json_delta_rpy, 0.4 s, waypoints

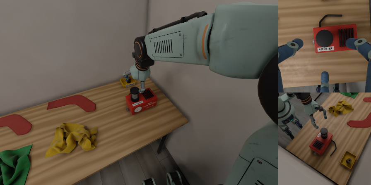R 498 101 276, 40 7 -91, -33 -92 -22, 89, tips 0 -53 147, 46 26 147, -45 27 146. Camera 55 192 657, 68 -16 -72, -23 -97 0

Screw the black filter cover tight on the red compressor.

{"done": true}
